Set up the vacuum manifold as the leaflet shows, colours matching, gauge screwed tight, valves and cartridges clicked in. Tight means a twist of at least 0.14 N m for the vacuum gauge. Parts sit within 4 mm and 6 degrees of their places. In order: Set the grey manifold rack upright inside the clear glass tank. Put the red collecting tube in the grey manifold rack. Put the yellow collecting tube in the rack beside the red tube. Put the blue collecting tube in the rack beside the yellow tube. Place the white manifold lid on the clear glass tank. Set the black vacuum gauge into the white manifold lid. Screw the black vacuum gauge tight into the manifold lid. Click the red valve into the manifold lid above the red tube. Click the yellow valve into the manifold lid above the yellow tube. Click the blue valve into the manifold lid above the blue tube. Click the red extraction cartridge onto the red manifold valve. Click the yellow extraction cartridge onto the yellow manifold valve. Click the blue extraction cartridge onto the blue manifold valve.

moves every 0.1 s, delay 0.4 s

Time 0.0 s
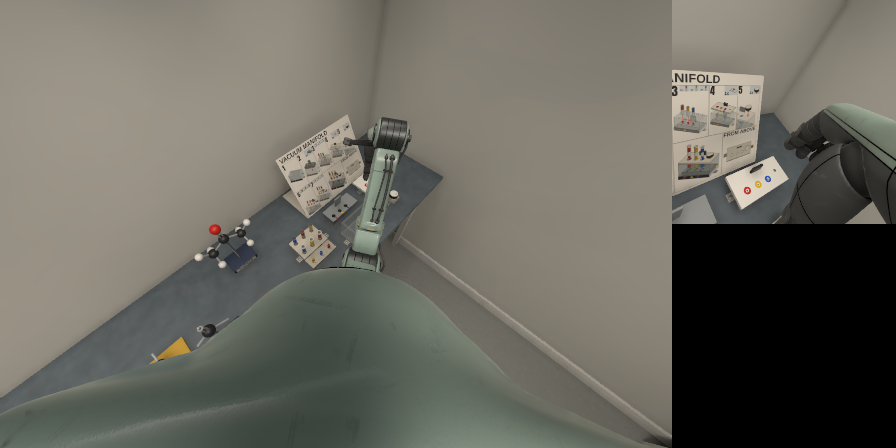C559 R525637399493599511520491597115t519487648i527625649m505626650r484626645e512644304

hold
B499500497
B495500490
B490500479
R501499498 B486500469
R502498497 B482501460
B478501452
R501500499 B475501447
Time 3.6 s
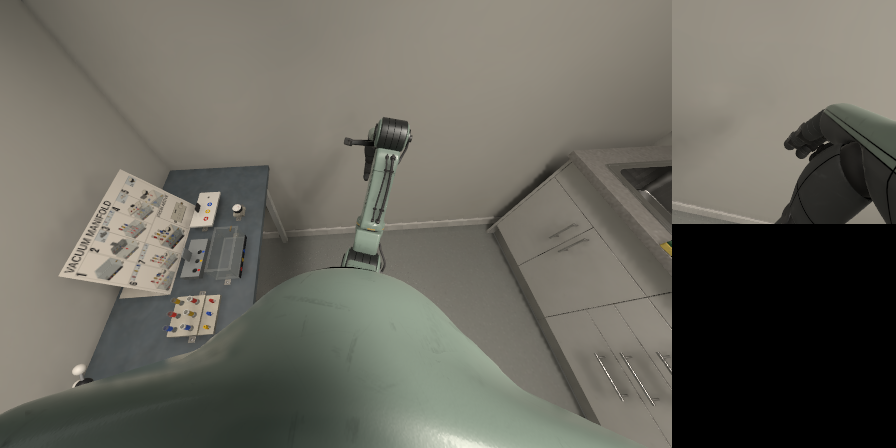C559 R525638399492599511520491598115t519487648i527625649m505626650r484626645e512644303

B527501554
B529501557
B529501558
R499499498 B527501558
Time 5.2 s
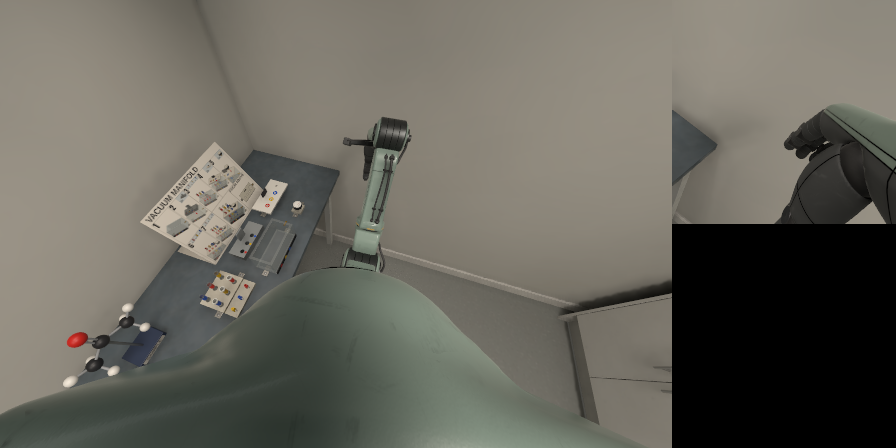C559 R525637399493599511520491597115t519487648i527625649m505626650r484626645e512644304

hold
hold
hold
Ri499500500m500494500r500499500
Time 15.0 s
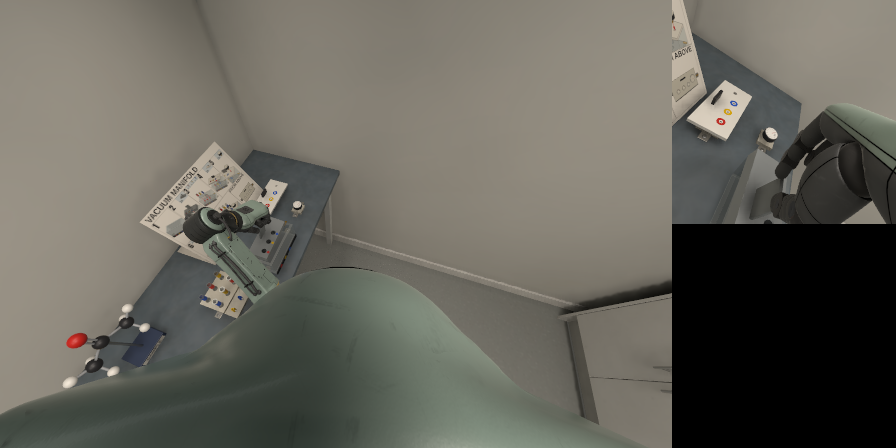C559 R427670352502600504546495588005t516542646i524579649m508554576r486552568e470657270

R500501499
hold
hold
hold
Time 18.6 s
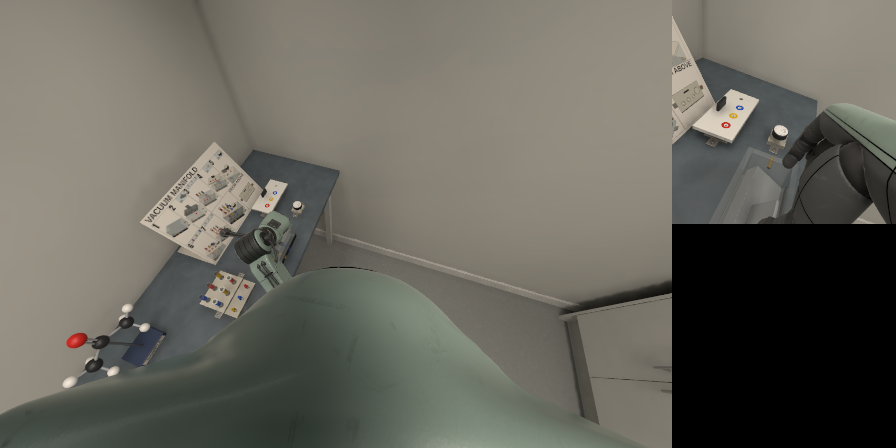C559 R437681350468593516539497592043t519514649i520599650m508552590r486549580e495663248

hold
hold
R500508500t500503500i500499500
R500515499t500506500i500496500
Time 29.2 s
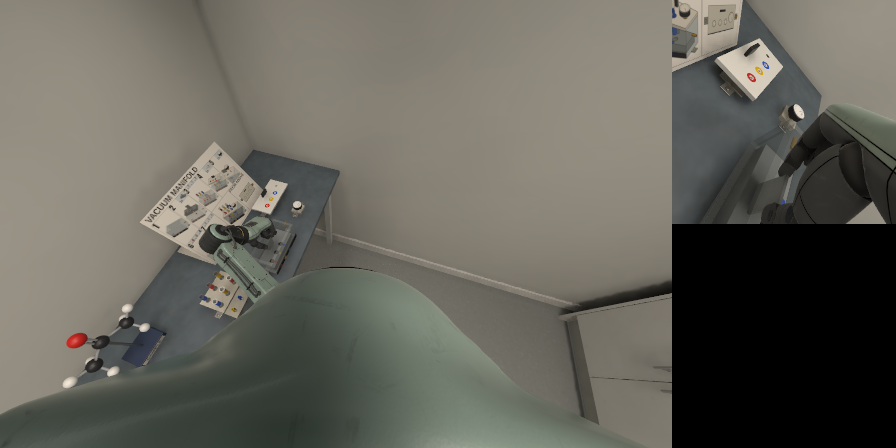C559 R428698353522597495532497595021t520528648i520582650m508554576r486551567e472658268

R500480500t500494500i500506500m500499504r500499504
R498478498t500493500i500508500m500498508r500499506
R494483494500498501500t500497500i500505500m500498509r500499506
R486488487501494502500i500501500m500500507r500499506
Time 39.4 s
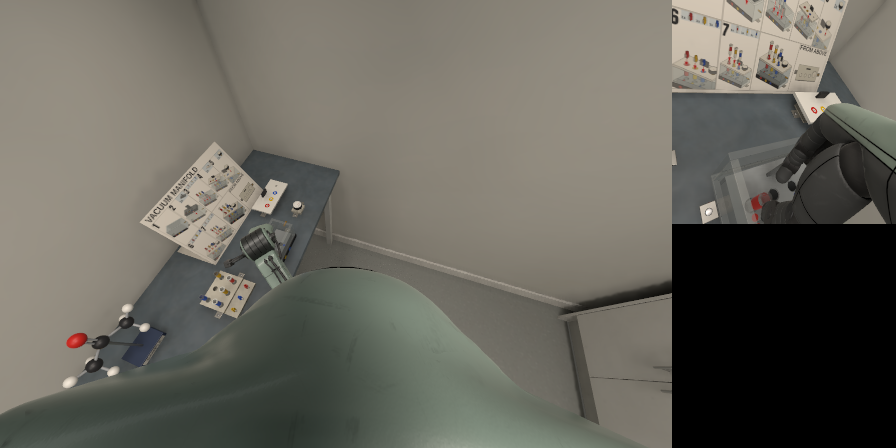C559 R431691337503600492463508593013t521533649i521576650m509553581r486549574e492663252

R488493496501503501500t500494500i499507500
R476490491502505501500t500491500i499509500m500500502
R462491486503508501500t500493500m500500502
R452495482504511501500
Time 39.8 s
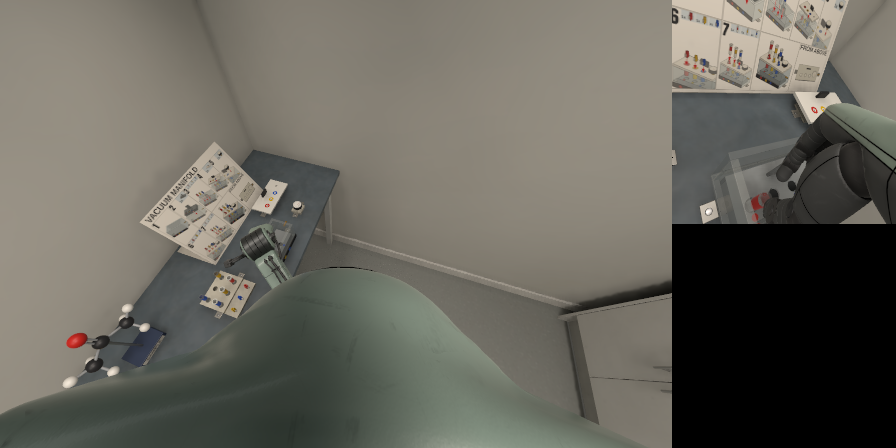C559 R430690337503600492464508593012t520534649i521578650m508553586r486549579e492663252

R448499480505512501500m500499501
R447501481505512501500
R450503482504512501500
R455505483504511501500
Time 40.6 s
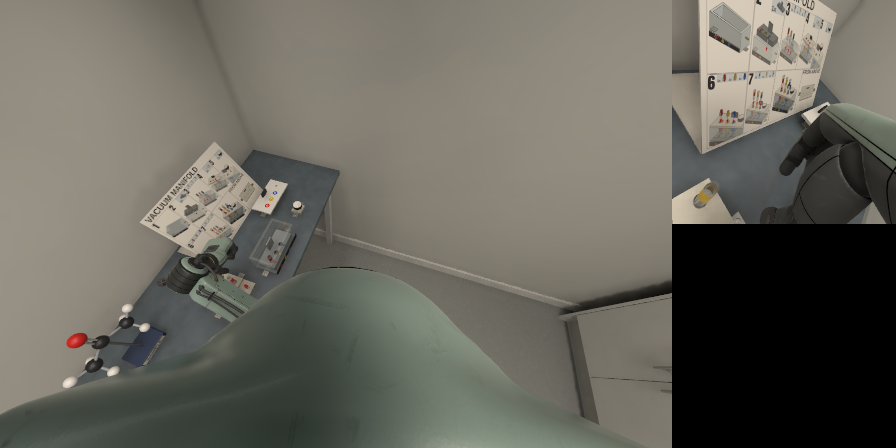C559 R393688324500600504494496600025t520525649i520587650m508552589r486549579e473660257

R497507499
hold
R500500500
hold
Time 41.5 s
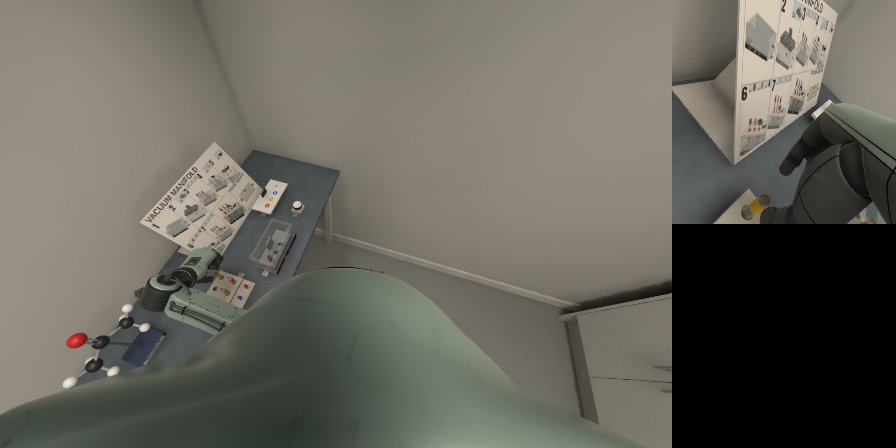C559 R383694321499600507500493600025t520526649i520586650m508552589r486549579e467658257

Rt500504500i501494500
Rt499504500i500494500
Rt499504500i500494500
Rt500504500i500494500
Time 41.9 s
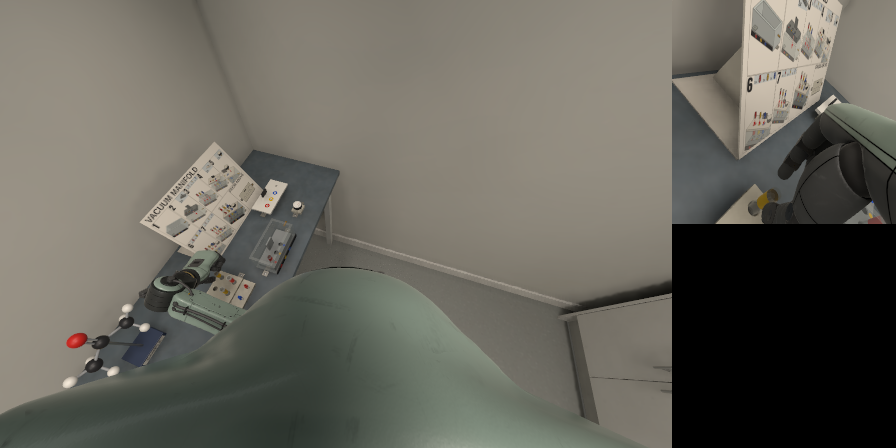C559 R383700321500600506501494600015t520531649i521579650m508552589r486549579e467658257

Rt500505500i501494500
Rt500505500i501493500
Rt501503499i501495498
Rt501507497i501491496m500500498r500500498
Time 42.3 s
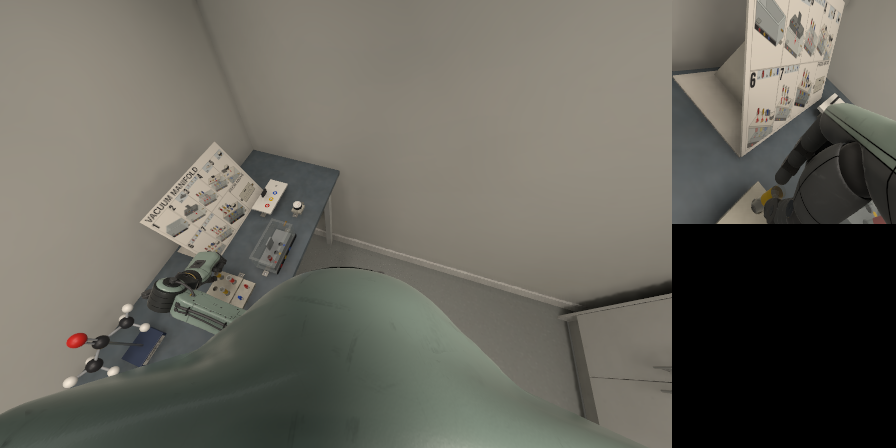C559 R383700321499600506501494600006t519536649i521571651m508552589r486549579e467659257

R500501500t501513496i502487495m500500496r500500496
hold
Rt502514497i502488496m500500496r500500497
Rm500500496r500500497
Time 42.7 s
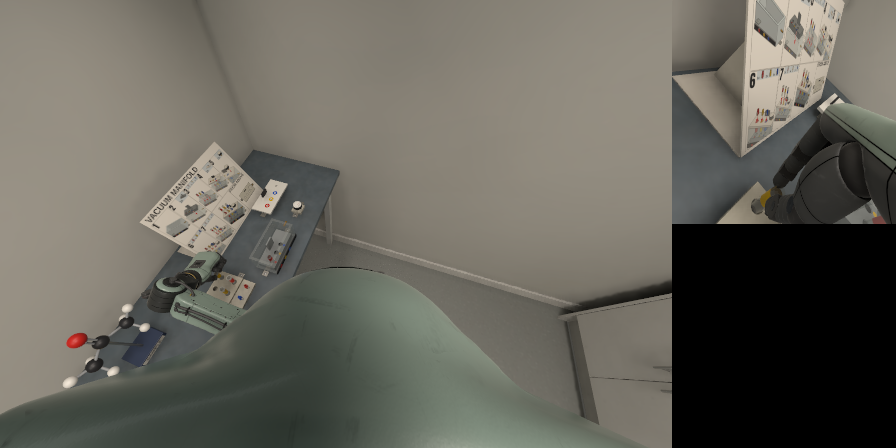C559 R383700321500600506501494600004t519537649i522568651m508552589r486549579e467659257

Rm500500496r500500497
Ri502487495m500500496r500501497
R500495500m500500496r500501497
R500483500
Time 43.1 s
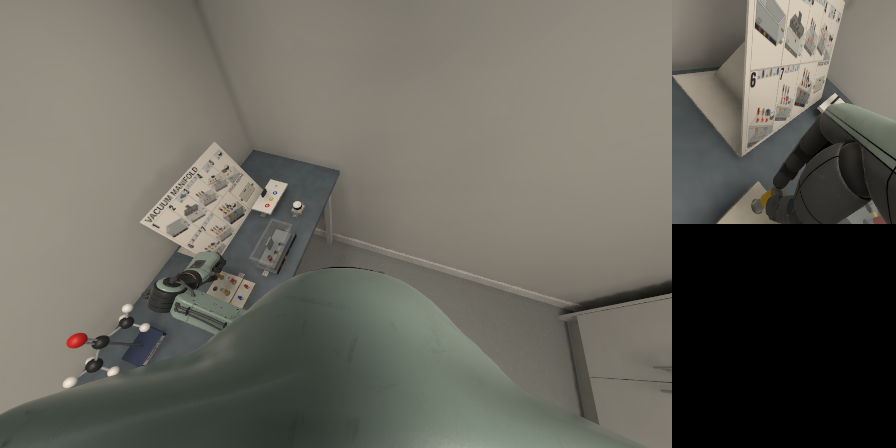C559 R383701321500600506501494600002t519539649i522567651m508552584r486549575e467659257

R502471501t502513496m500501497r500501497
R506464503
R512463507
R520466511500499500500i502488496m500501499r500501499
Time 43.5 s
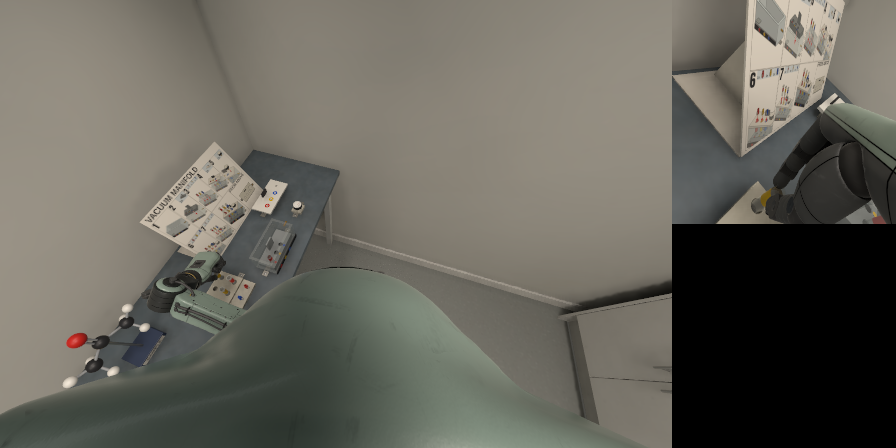C559 R383699321500600506501494600002t519539649i522567650m508552579r486550570e467658257

R529469515
R538474520500499499500
R545479523500499499500
R548485525500499500500
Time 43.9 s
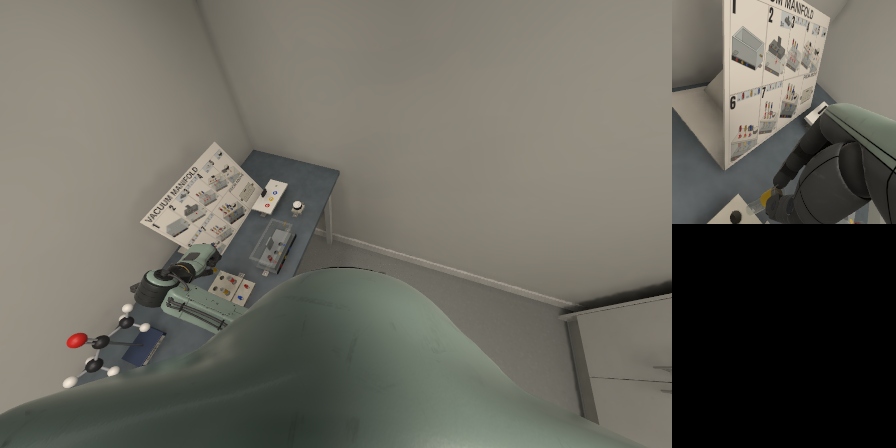C559 R386685322499600506501494600003t519539649i522567650m508553576r486550568e466658258

R550493526500499500500
R549500525500499499500
R545507523
R539515520501499499500
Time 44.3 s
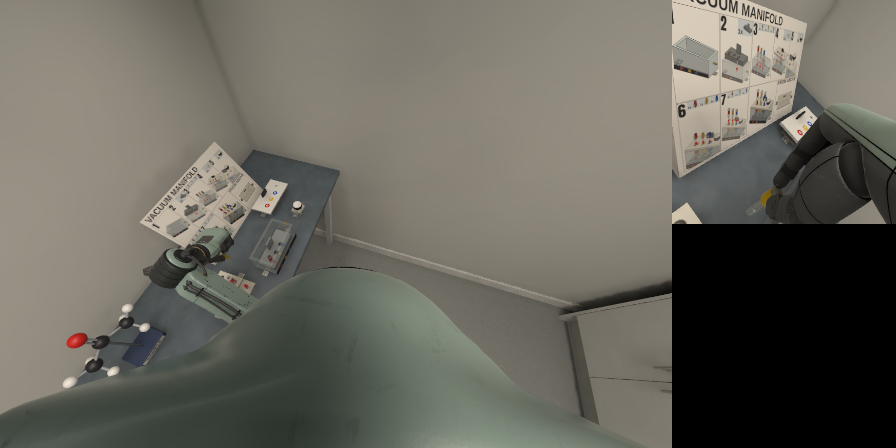C559 R405673332499600506499494600003t519539648i522568650m508554576r486551567e475660260

R531521516
R523526512
R515529508
R507528503500500500500
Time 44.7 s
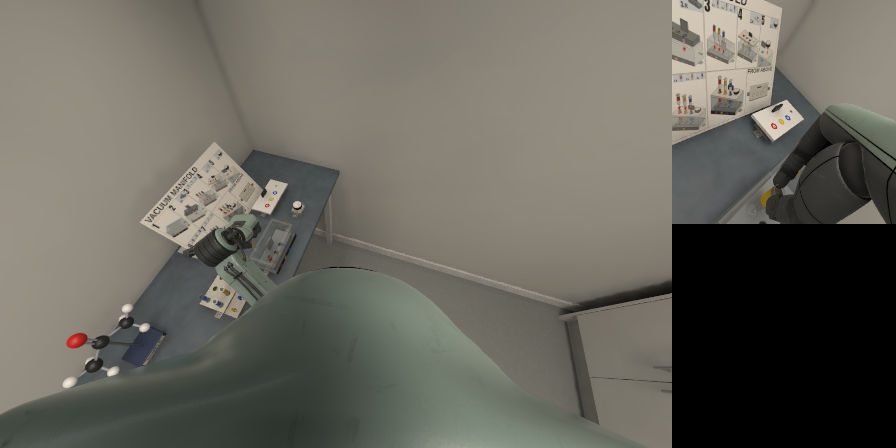C559 R425674342499600505497495600003t519539648i522568650m508554576r486551567e485662257

R502521501
R500511500t503513496
R500503500501500500500
hold
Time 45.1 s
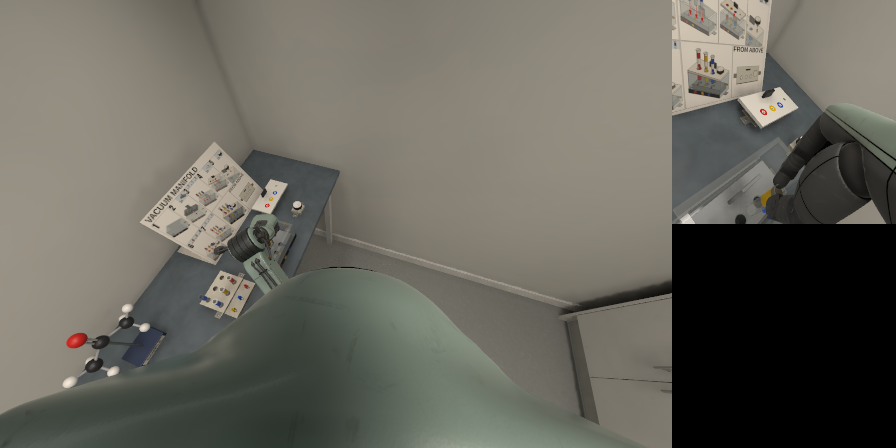C559 R434685347499600505497495600003t519539648i522568650m508554576r486551567e491663252

hold
R500500498
R500502498
R500503498500499500500
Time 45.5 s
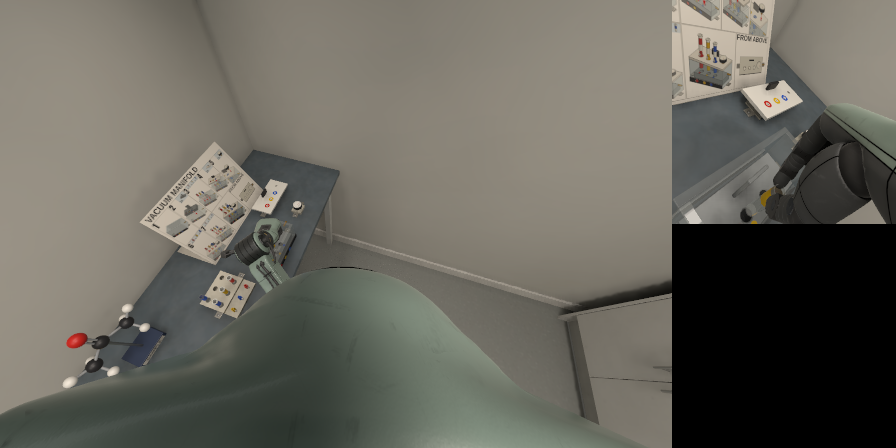C559 R434690347499600506496494600003t519539648i522568650m508554576r486551567e492663251

R500503499
R500506499
R500510500
R500512500
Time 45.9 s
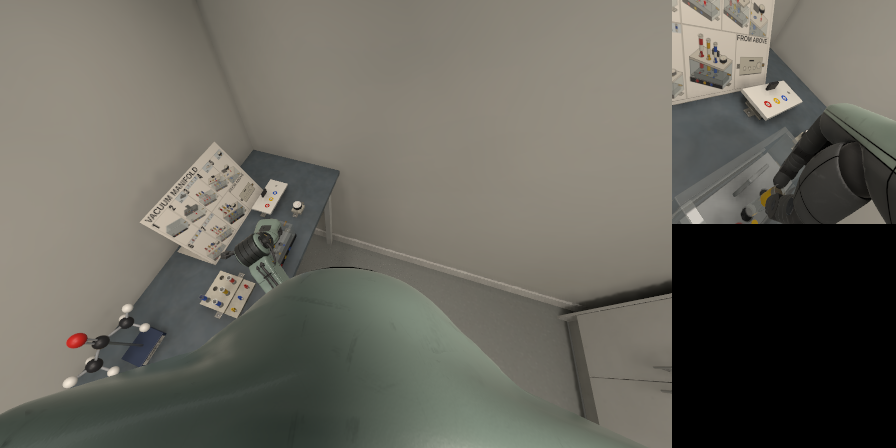C559 R434690347499600506496494600003t519539648i522568650m508554576r486551567e493663251

R500513500
R500512500
R500508500
R500504500
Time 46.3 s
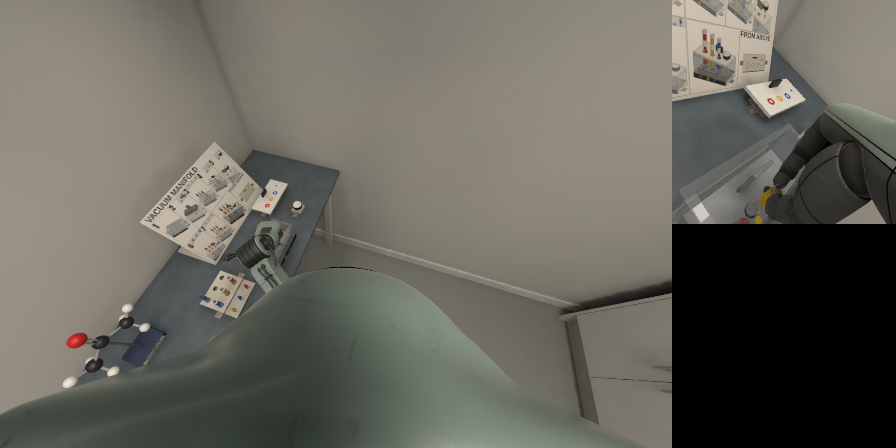C559 R434694346499600506495494600003t520539648i522568650m508554576r486551567e494663250

R500501500
hold
hold
Rt501506499i501493498
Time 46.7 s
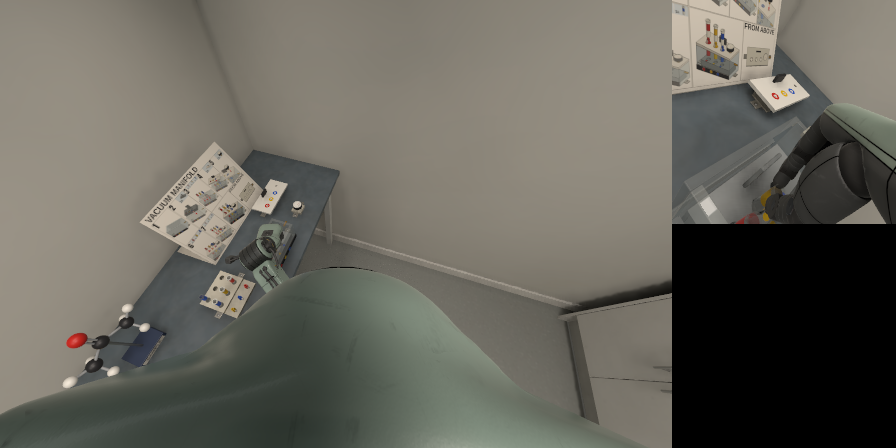C559 R434698346499600506495494600003t520539648i522568650m508554576r486551567e494663249

R500499500t500501500i500499500
Rt500499500i500501500
hold
Rt500499500i500501500
R500498500
R500488500t500495499i499505499m500500501r500500501
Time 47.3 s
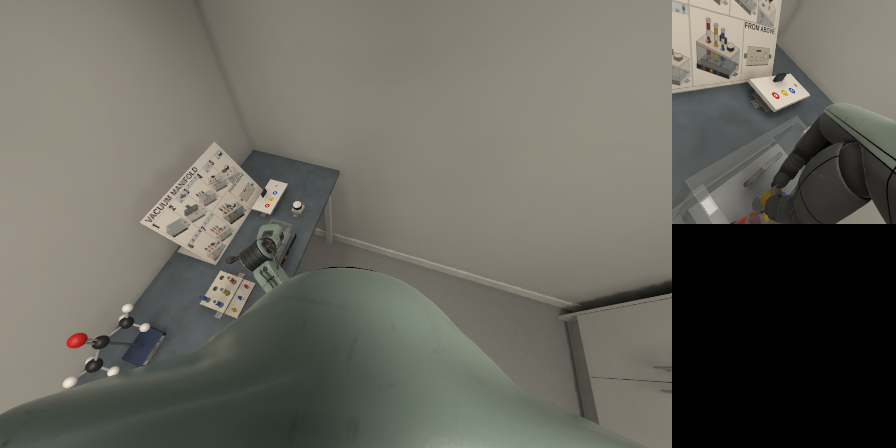C559 R434698346499600506495494600005t519538649i521569651m508554576r486551567e494663249

R500478499t501492500i499511499m500501504r500498506
R496478496t500490500i498513499m500498508r500499506
R490483492t500490500i498512500m500498509r500499507
R480488484500501500500r500499506
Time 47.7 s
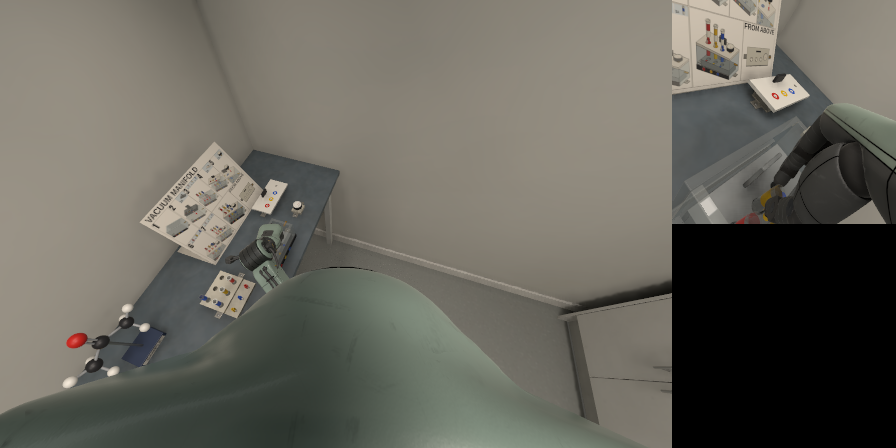C559 R434696346499600506495494600008t519535649i521571651m508554576r486551568e494663249

R469492475t500497500r500499505
R460495468500501500500t500501500m500500503r500499503
R454497464i500501500
R452499462499501500500m500500503
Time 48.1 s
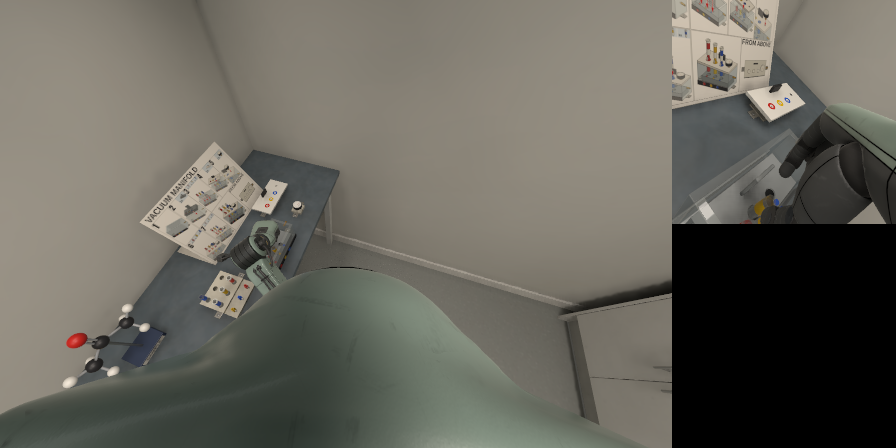C559 R430688342499600506496494600026t519524648i519586650m508552586r486549576e492663251

R452501461499501500500
R453502462499501500500
R453502462
R456503464500501501500
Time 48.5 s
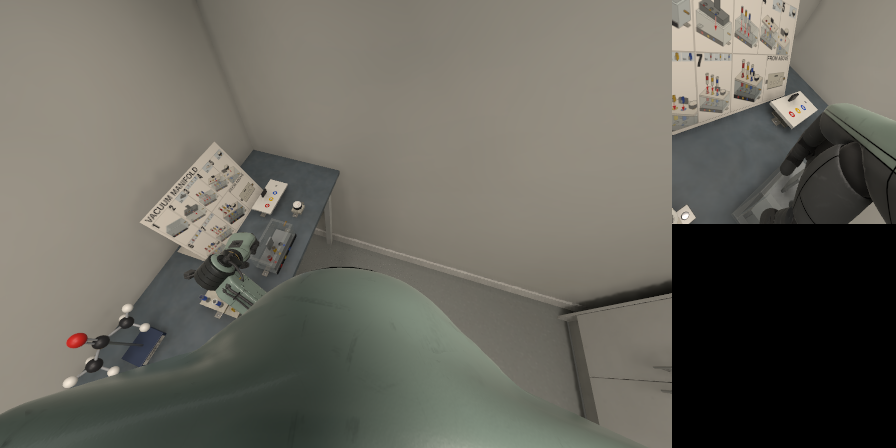C559 R411686327499600507498493600026t519525648i519587650m508552589r486548579e485663253

R459505467500501501500
R465507472
R472507478
R481510485
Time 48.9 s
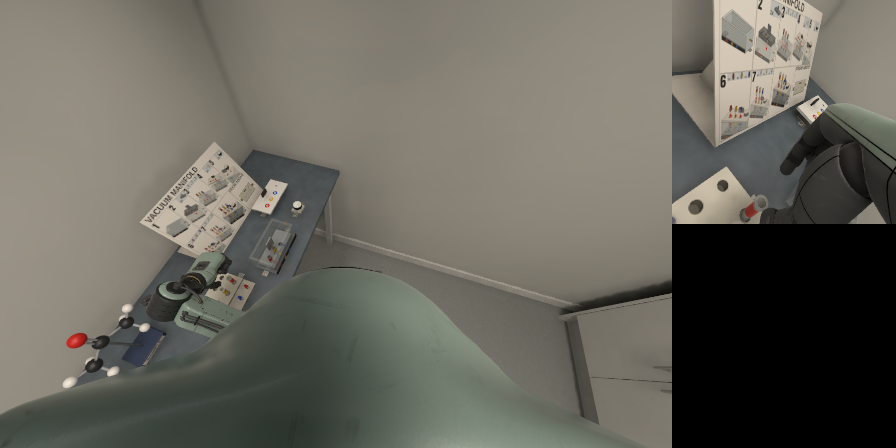C559 R390687311500600507500493600026t519525648i519588650m508552590r486548579e473661253

R489512491499501500500
R496508496
hold
R500500500500499501500
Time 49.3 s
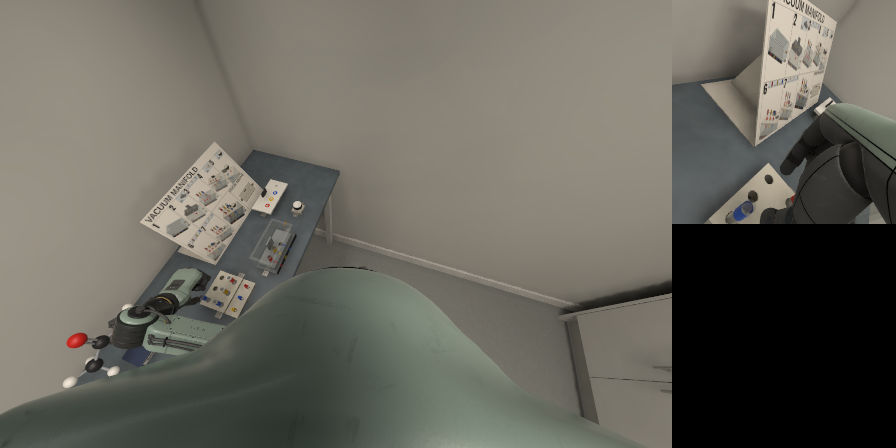C559 R378691301500600507500493600026t519525648i519588650m508552590r486548579e464658252

hold
hold
R500505500t500501500i500498500
R500510500t500504500i500495500
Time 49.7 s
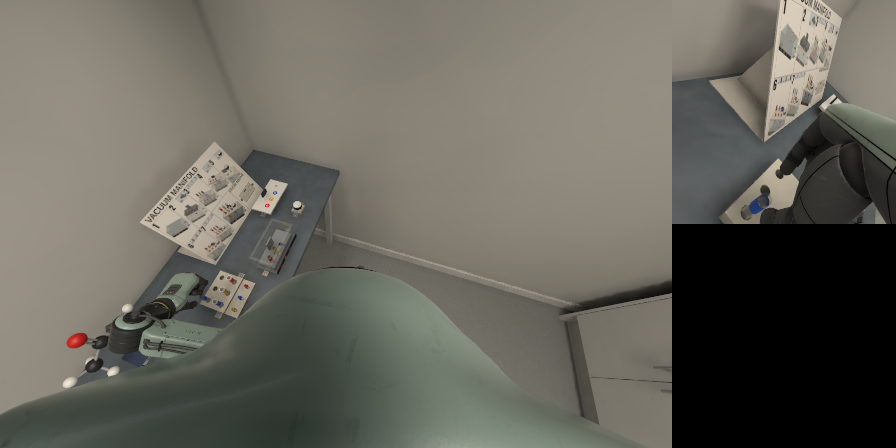C559 R376693299499600507501493600026t519525648i519588650m508552590r486548579e463658251

R500512500499501500500
R500512501t500504500i501495500
R500511501t500503500i501495500
R500509500t500503500i501495500
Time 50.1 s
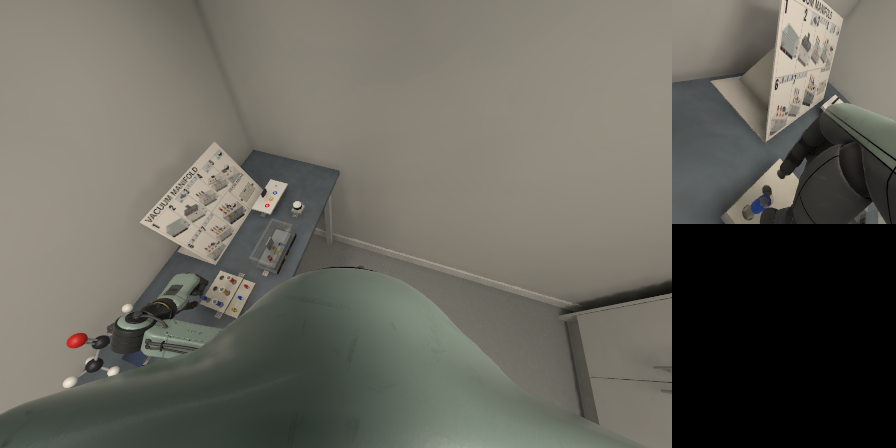C559 R376695299499600507501493600024t519526648i520586650m508552590r486548579e464658251

R500505500t500503500i500495500
Rt500503500i500495500
R501500500t500503500i500495500
Rt500504500i501495500
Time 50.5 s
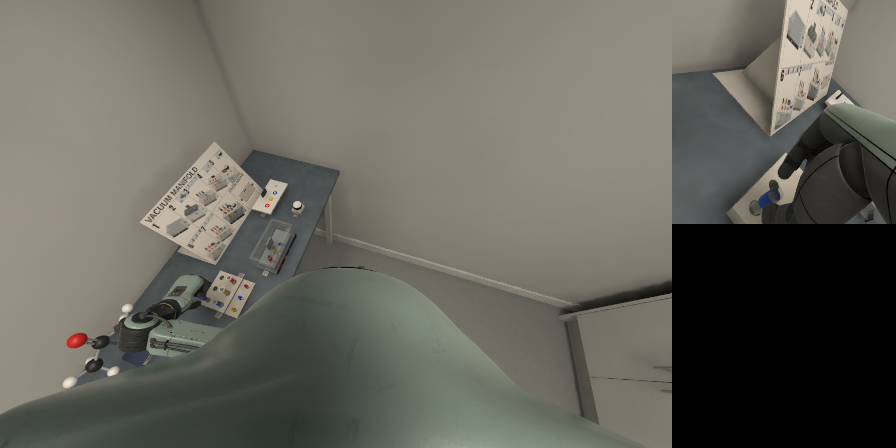C559 R376700300499600506502494600016t520530648i521579650m508552590r486548579e464658251

Rt500504500i501495500
Rt500504500i501495500
Rt500504500i501495500
Rt499504500i500495500
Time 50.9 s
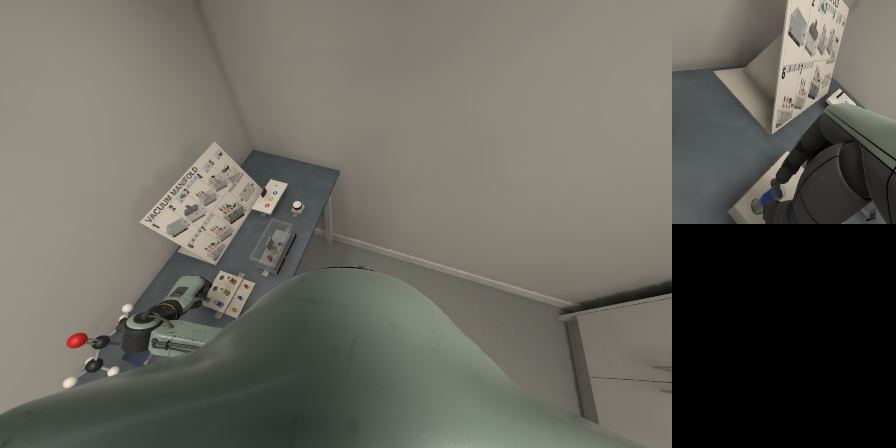C559 R376701300499600506502494600009t520534648i521573650m508552590r486548579e465658251

Rt500502499i500497498m500500499
Rt501507498i501492497m500500497r500501498
Rt502512496i502488495m500499496r500500496
Rm500500496
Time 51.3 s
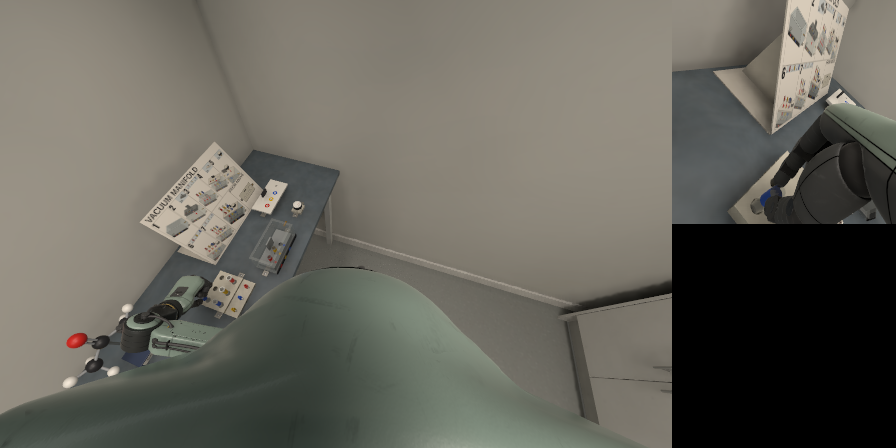C559 R376701300499600506501494600004t519537649i522569651m508552590r486548579e465658251

Rt501512497m500500496r500500497
Rm500500496r500500497
R500498500m500500496r500500497
R500487500t502512497m500500496r500501497
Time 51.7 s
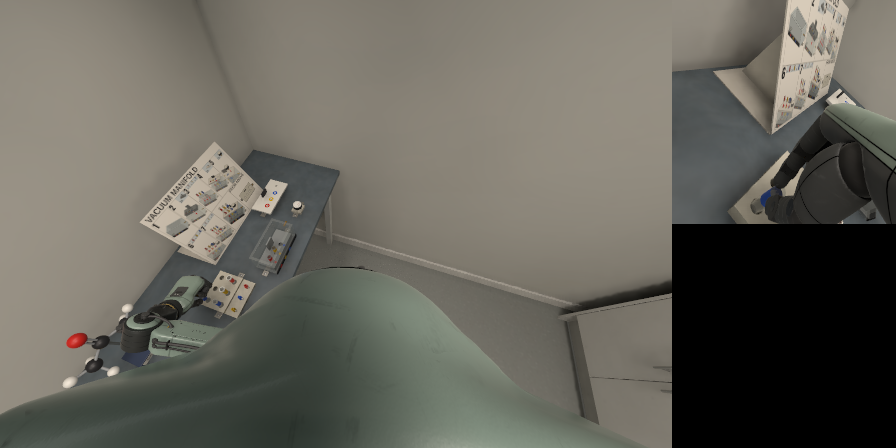C559 R376701300499600506501494600002t519538648i522567650m508552586r486548576e465658251

R500475501m500500496r500501497
R505470505
R512469511500499499500m500501497r500501497
R522469520
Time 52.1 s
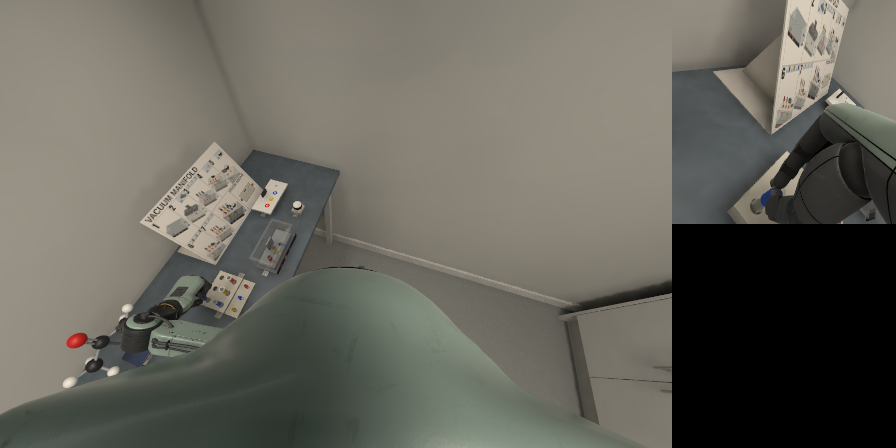C559 R376698300499600506501494600003t519538648i522567650m508552581r486549572e464658251

R530470528
R536473533500499500500m500501499r500502499
R538477534
R539481535
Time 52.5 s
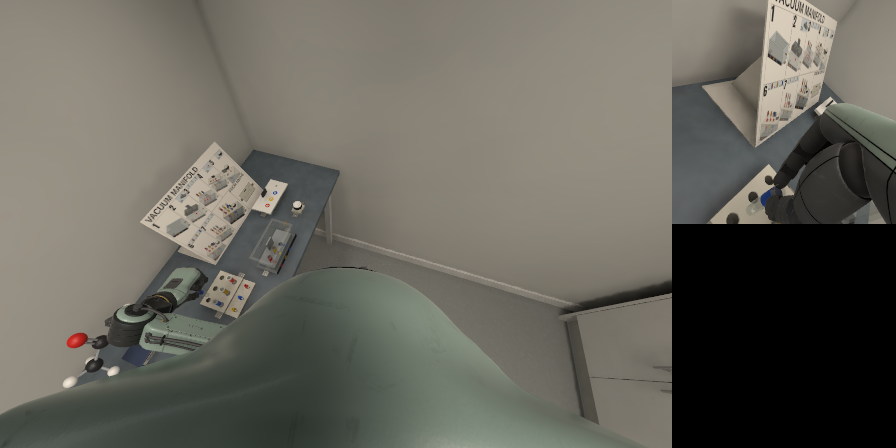C559 R381685305499600506500494600003t519538648i522567650m508553577r486550569e465658253

R540484537500499499500
R540487538
R540490538
R541494538501500500500
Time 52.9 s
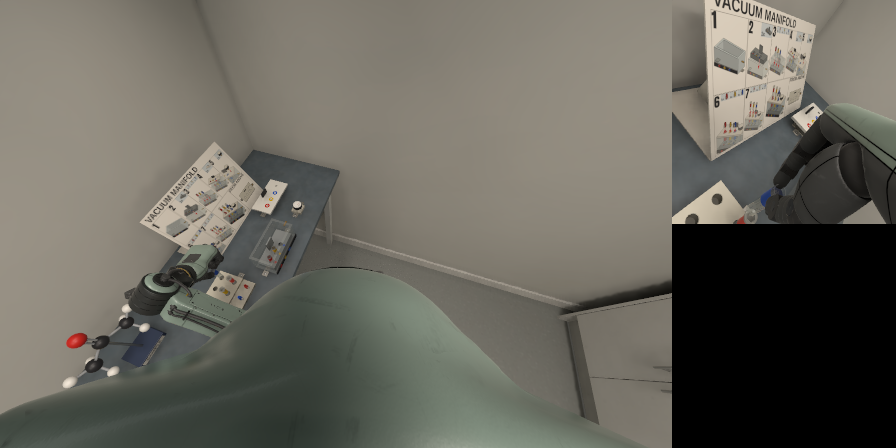C559 R398674319499600506499494600003t519538648i522567650m508554576r486552568e472660256

R541498537501499500500
R540504536
R536510534
R531517529501500499500
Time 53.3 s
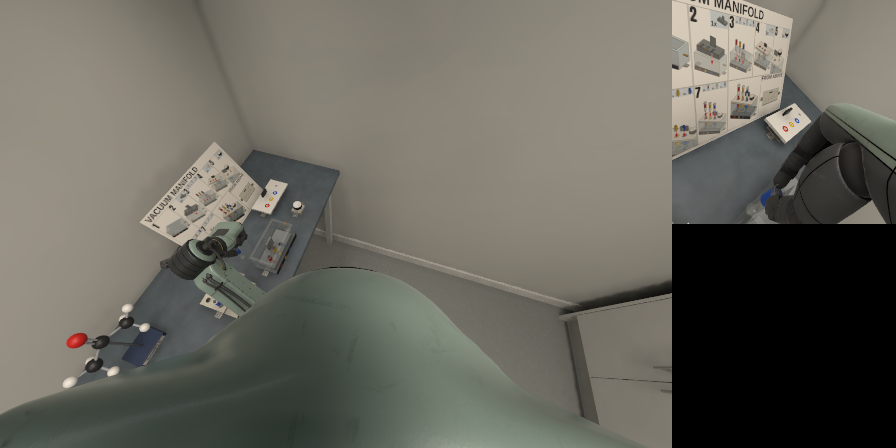C559 R416670336499600505498495600003t519538648i522567650m508554576r486552568e479661259

R525523523501499499500
R518528516
R511531510
R505530505
